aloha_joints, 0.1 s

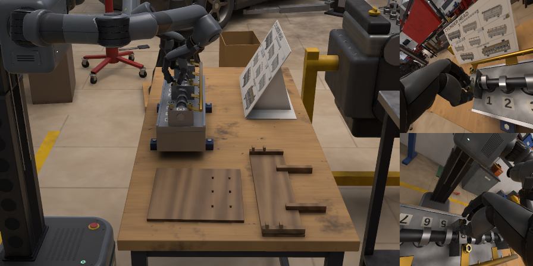R joints 87 42 -78 77 135 -96 -103, 522 -62 187, -7 3 -100, -91 42 7, 19, tips 16 29 123, 25 65 125, 6 65 125, -13 40 66. L joints 82 67 -89 134 50 -95 123, 518 145 187, 5 4 -100, -82 -57 -6, 19, tips 16 -29 123, 25 -65 124, 6 -65 124, -13 -40 66. Torso joints 672. Base. Camera 618 -1826 865, 0 89 -45, 100 1 0
[1.428, 1.161, -1.549, 2.338, 0.865, -1.654, 2.146, 0.20, 0.016, -0.029, 0.123, 0.025, -0.065, 0.124, 0.006, -0.065, 0.124, -0.013, -0.040, 0.066, 1.513, 0.738, -1.362, 1.338, 2.361, -1.677, -1.799, 0.20, 0.016, 0.029, 0.123, 0.025, 0.065, 0.125, 0.006, 0.065, 0.125, -0.013, 0.040, 0.066, 0.672, 0.000, 0.000, 0.000]

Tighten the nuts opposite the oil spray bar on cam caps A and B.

[1.426, 1.155, -1.550, 2.330, 0.867, -1.657, 2.152, 0.20, 0.016, -0.029, 0.123, 0.025, -0.064, 0.124, 0.006, -0.065, 0.125, -0.013, -0.040, 0.066, 1.512, 0.734, -1.363, 1.331, 2.359, -1.678, -1.800, 0.20, 0.016, 0.029, 0.123, 0.026, 0.065, 0.125, 0.006, 0.065, 0.125, -0.013, 0.040, 0.066, 0.672, 0.000, 0.000, 0.000]
